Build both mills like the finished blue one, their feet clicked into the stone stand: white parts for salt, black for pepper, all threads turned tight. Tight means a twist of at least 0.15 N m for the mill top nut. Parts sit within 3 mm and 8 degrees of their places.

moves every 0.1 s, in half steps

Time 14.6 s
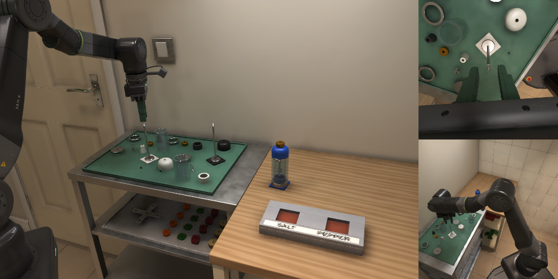C525 R435611529500600500511499401027e392511458

R495558496
R497550497
R500536496
R499522497
R499508497
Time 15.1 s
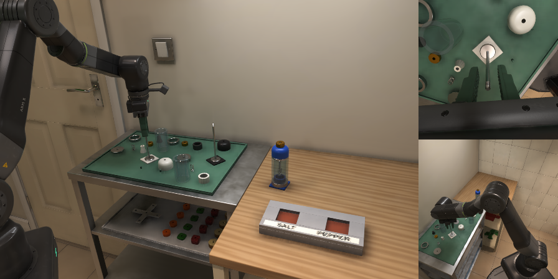C525 R435623529500600500511500401027e394514463

hold
hold
R499498497500500500473
hold
hold
hold
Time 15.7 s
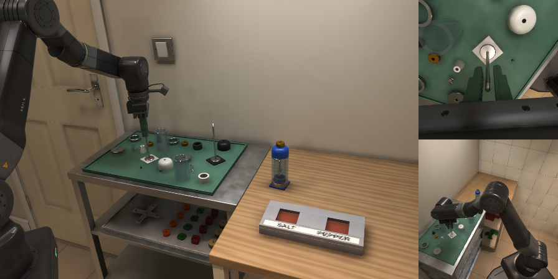C525 R435624529500600500511499401005e394514463

hold
hold
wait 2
R499488497
R499476497
R499454497
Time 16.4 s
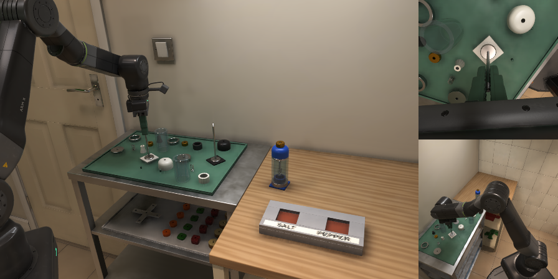C525 R435622529500600499511499401005e393514462

R499436497
R499428497
R498432499
R500450500
R499468497
